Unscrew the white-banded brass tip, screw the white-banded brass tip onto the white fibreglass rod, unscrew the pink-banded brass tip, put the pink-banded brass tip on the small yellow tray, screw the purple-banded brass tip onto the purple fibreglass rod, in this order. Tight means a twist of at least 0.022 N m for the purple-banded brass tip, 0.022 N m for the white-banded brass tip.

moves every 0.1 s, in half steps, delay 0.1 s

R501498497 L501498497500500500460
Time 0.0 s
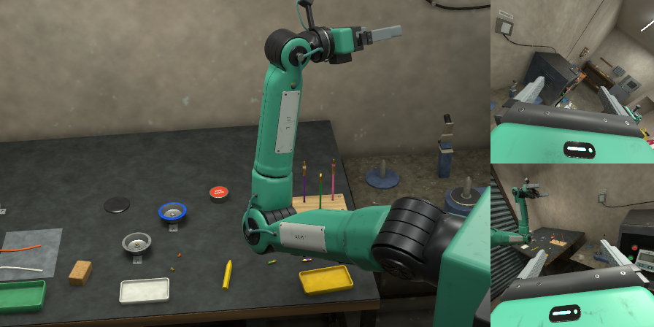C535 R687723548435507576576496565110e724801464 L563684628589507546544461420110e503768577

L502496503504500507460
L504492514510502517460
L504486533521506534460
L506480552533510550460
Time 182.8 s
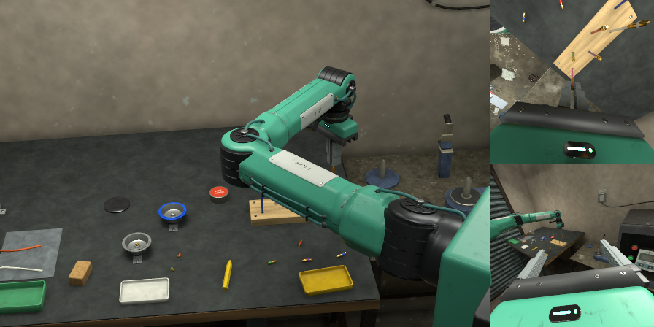C535 R687723548435508576576497565110e724800463 L544788660500600500440501580007e492727582

L501496497500550500509
L501498497500594500500e501492502
L501498497502616499500
L499496498502620499500
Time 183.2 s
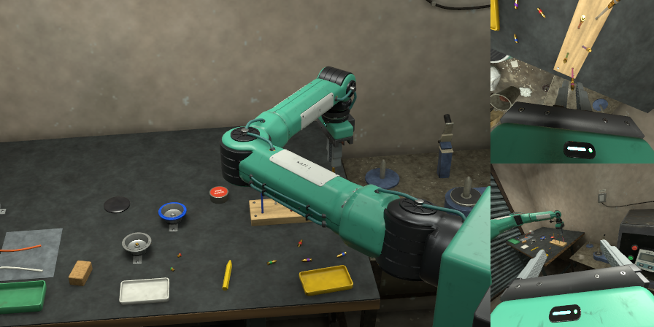C535 R687723548435508576576497565110e724800463 L544788660500600499480501598016e492727582

L500498496501622502500
L501498497501622502500
L501498497500622500500
L501496497500622500500
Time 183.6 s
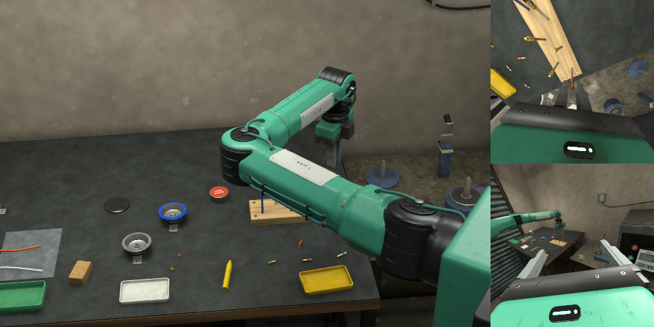C535 R687723548435508576576497565110e724800463 L544788660500600500563500578016e492726582

L501496497502622499500
L501496497502622499500
L501498497500622500500
L501498497501622502500
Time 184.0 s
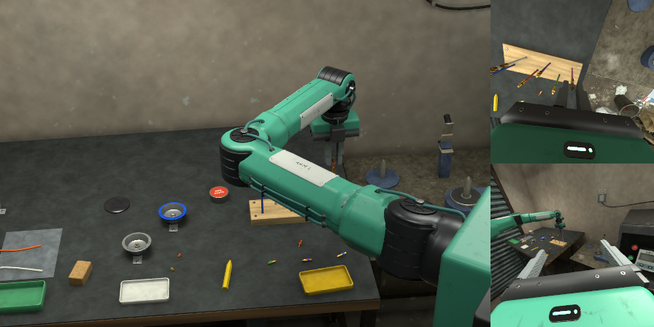C535 R687723548435508576576497565110e724800463 L544787660501600500600499501016e491727582

L501498497500622500500e502492503
L501496497500620500500
L501494497502622499500
L500498496500622500500
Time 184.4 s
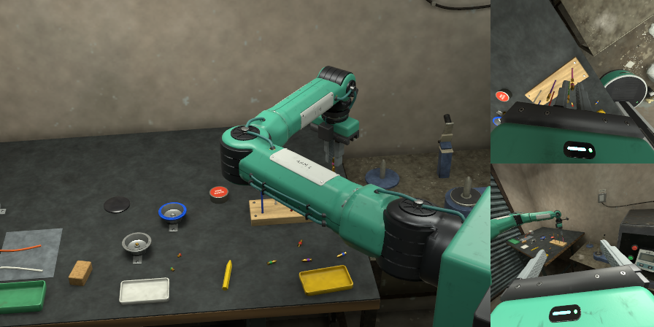C535 R687723548435508576576497565110e725800463 L544787660500600500565500424016e492726582

L499498498500622500500
L502498499500622500500
L501496497502622499500
L501496497500620500500
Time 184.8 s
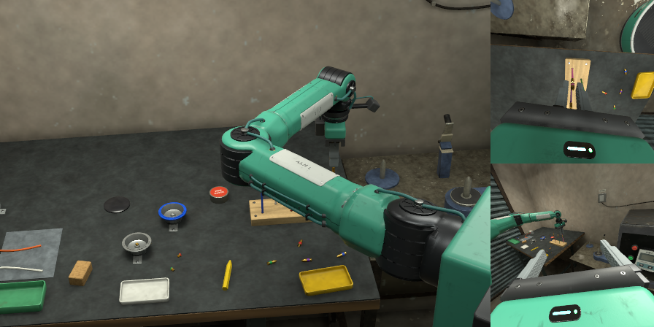C535 R687723548435508576576497565110e725800463 L544788660500600500482500402016e492726582

L501496497500622500500
L502498496500622500500
L501498497500622500500
L501498497500622500500e501494502
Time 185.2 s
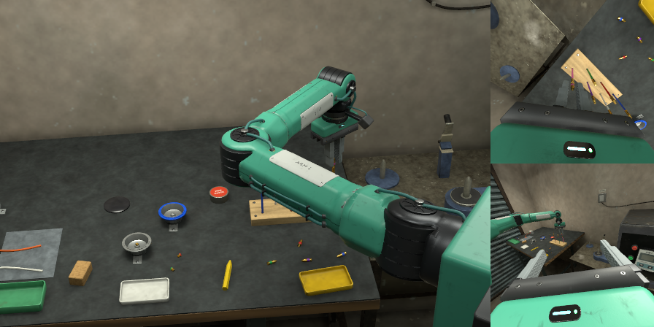C535 R687723548435508576576497565110e725800463 L544788660501600499413500451016e492727582

L501496497502622499500
L501496497502614499484
L500498496501572502500
L501498497501528502500
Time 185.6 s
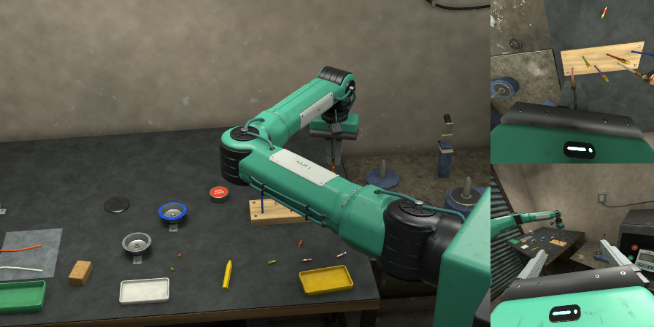C535 R687723548435508576576497565110e725800464 L544787660501600500405501531007e491726582

hold
L501498497500492500500
L501498497500450500500
L501498497500406500500
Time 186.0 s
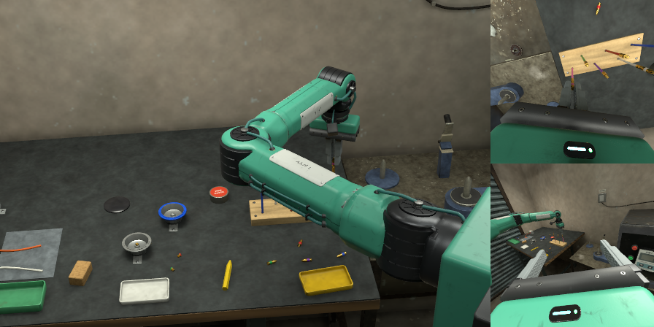C535 R687723548435508576576497565110e725800464 L544787660500600500405500531007e492726582

L501498497500384500500
L501498497500380500500
L501498497500378500500
L501498497500378500500
